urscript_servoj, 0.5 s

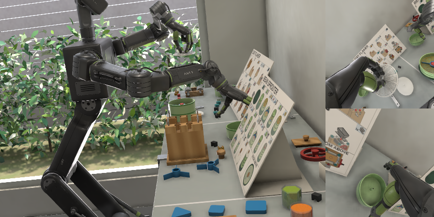R joints 76 43 -80 79 52 -64 53, 637 -271 84, 0 1 -100, 98 -18 0, 96, tips 15 -35 108, 21 129 108, 4 129 110, -13 129 106, -30 123 86. L joints 100 33 -65 115 75 -102 67, 440 79 323, -1 1 -100, -98 18 1, 11, tips 15 -32 124, 24 -58 125, 6 -58 125, -10 -43 56, -22 -41 51. Torso joints 447. Base. Camera 487 -1898 583, -9 96 -26, 99 6 -13
servoj([1.3315, 0.7512, -1.3917, 1.3827, 0.9035, -1.1161, 0.9200]) # right
rq_move(0) # right
set_thumb([0.015, -0.035, 0.108]) # right
set_index([0.021, 0.129, 0.108]) # right
set_middle([0.004, 0.129, 0.110]) # right
set_ring([-0.013, 0.129, 0.106]) # right
set_little([-0.030, 0.123, 0.086]) # right
servoj([1.7385, 0.5800, -1.1398, 2.0076, 1.3072, -1.7727, 1.1616]) # left
rq_move(227) # left
set_thumb([0.015, -0.032, 0.124]) # left
set_index([0.024, -0.058, 0.125]) # left
set_middle([0.006, -0.058, 0.125]) # left
set_ring([-0.010, -0.043, 0.056]) # left
set_little([-0.022, -0.041, 0.051]) # left
set_torso([0.447])
set_base([0.000, 0.000, 0.0000])

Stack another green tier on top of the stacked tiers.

servoj([1.2681, 0.7298, -1.4377, 1.3331, 0.8549, -1.0190, 0.9594]) # right
set_thumb([0.015, -0.030, 0.112]) # right
set_index([0.020, 0.124, 0.112]) # right
set_middle([0.004, 0.125, 0.113]) # right
set_ring([-0.013, 0.123, 0.111]) # right
set_little([-0.029, 0.119, 0.090]) # right
rq_move(255) # left
set_thumb([0.017, -0.040, 0.122]) # left
set_index([0.023, -0.052, 0.124]) # left
set_middle([0.006, -0.054, 0.123]) # left
set_ring([-0.010, -0.042, 0.056]) # left
set_little([-0.021, -0.041, 0.051]) # left
set_base([0.000, 0.000, -0.0001])
